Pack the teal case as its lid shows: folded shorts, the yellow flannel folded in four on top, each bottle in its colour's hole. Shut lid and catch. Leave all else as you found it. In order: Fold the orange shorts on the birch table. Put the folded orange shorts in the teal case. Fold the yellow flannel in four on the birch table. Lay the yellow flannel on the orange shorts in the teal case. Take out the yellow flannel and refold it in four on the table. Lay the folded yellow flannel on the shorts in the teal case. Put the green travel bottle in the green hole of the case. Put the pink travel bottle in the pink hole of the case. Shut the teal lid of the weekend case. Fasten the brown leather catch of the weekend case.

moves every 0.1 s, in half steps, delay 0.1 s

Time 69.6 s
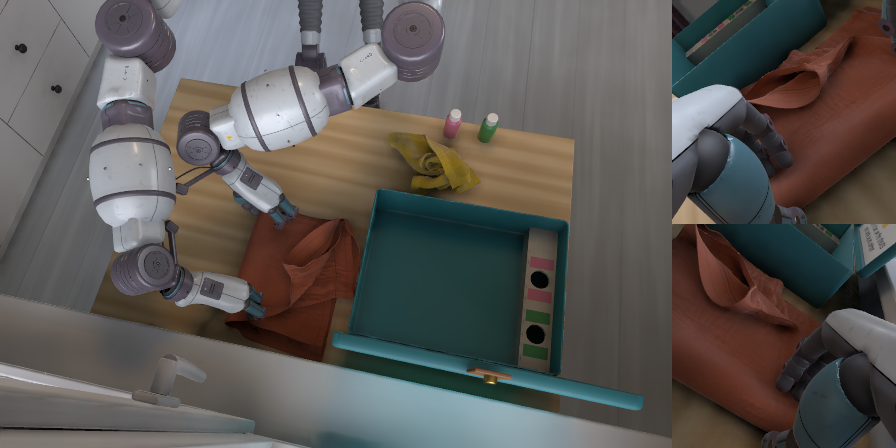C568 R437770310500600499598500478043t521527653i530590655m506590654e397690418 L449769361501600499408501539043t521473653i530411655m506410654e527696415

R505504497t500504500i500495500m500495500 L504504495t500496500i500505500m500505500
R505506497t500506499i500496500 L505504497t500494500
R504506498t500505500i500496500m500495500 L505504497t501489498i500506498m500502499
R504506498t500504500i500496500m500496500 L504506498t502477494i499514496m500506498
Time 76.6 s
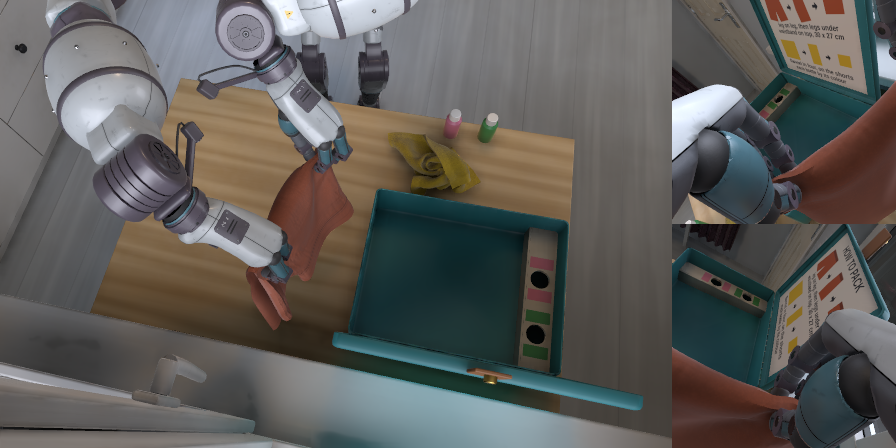C568 R464694310500600500590500457004t521547652i532571654m506571654e392650418 L484694356500600500418500558002t525451651i533427655m506430654e565622419

R526466502500516500500 L559464488500518500500
R526472502500518500500e500470504 L561472487500518500500e540494513
R529474503500518500500 L560476485500518500500e564496523
R528480506499520498500 L562482484500520500500e567498526
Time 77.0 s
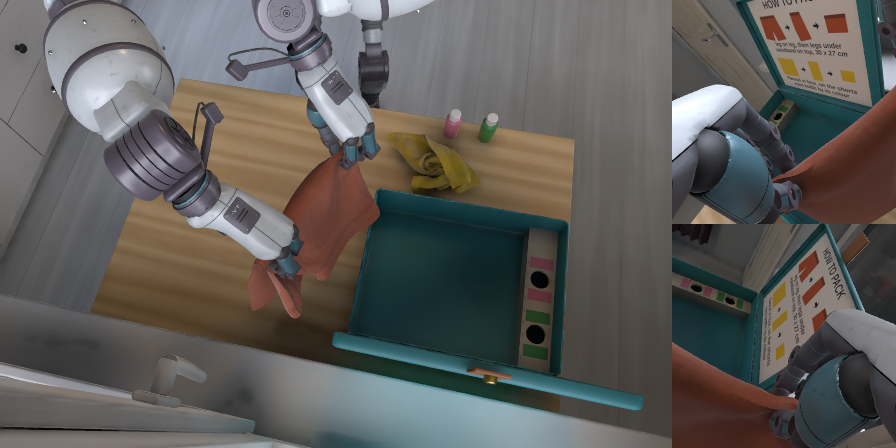C568 R469687310500600500585501447004t521547652i532571654m506571654e392644419 L495687354500600500426500567002t526451651i533427655m506430653e577619424

R529486508499522498500 L563486483498522501500e571502529
R530490507497524499500 L562490481498524501500e571518524
R530492507497524499500 L562492480497524499500m501509496e571524524
R533492508497524499500 L562496477497524499500e565522525
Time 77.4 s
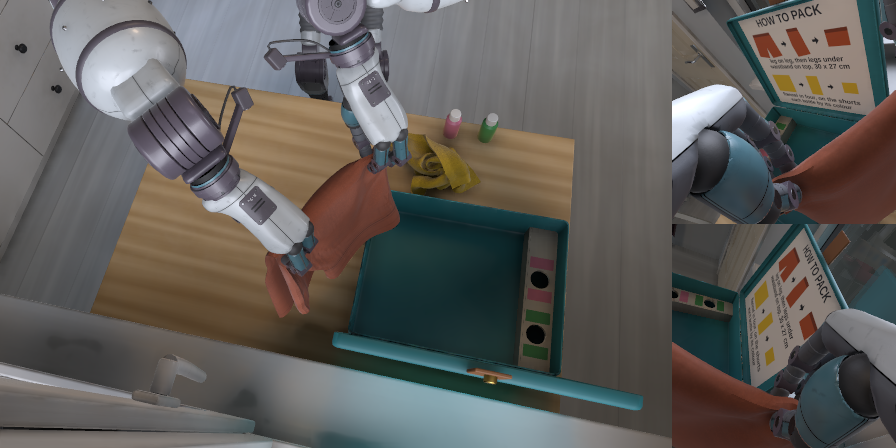C568 R475684311500600500576500434004t521547652i532570654m506571654e392639420 L508684350500600499437501578002t526451651i533427655m506430653e591620429

R531496509499524498500 L561496475497524499500e562516529
R534494509498524496500 L562494473497526499500e558512531
R531494509496524497500 L562492473497526499500i496524490
R534494509497524499500 L562496473497524499500
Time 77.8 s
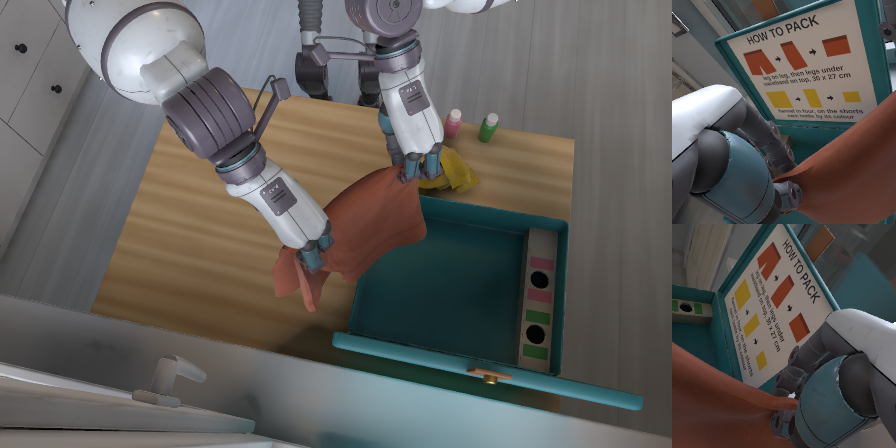C568 R481683313501600499565499424004t520547652i532570654m506572654e392633421 L519683346501600498449502586002t526451651i533427655m506431653e604624435

R534496509497524499500 L561496471497524499500
R536496509499524498500 L560496469497524499500
R536498509499526498500 L560498469498524501500e544518529
R538496508497526499500e532464501 L559498470498524501500e541516528
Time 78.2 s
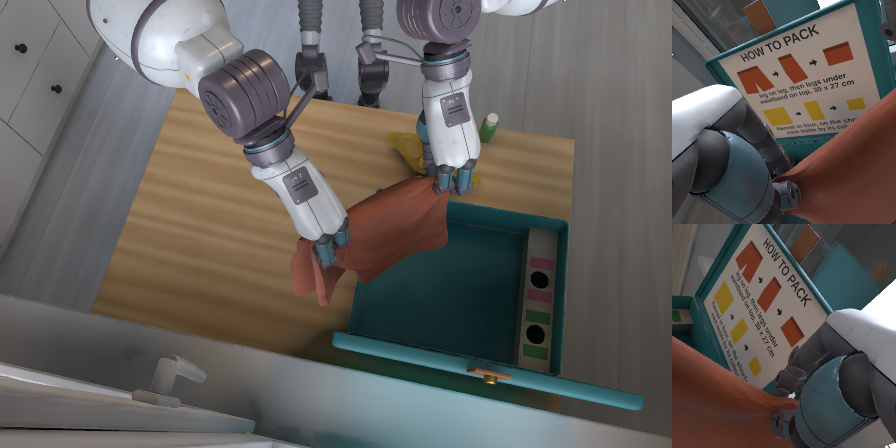C568 R488682314502600497551496414003t520547652i532570654m506572654e395627422 L531682340501600497466504594001t525450651i527426655m506431653e614628441

R536496509497524499500e535464502 L557498471497524499500e540518525
R538496508497524499500 L556498469496524500500e534520523
R537500506496524500500 L554500470496524500500
R538500503496524500500 L552500466494524501500
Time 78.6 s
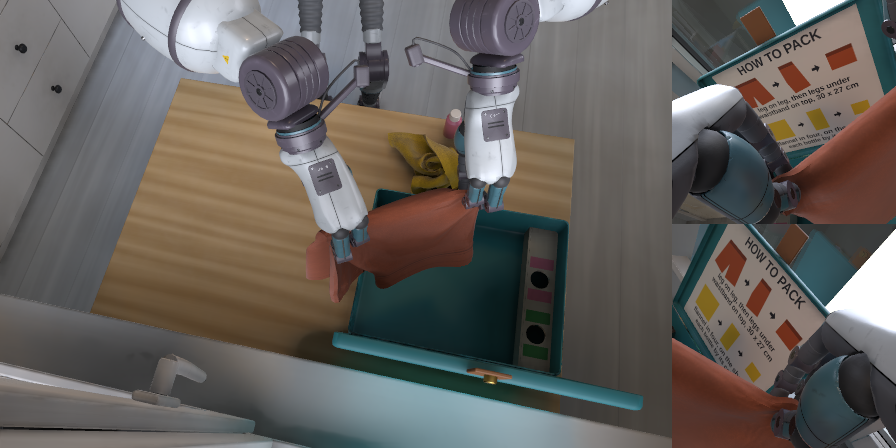C568 R496682316502600495532495406003t520547652i532570654m506571654e402621422 L544682332501600495485505599001t525450651i527426655m506431653e621632445

R538500503496524500500 L550502465494524501500
R539502505494524501500 L549502464494524501500
R540502504493524499500 L548502462494524501500
R539502502493524499500e555480499 L547504460494524501500e514518506
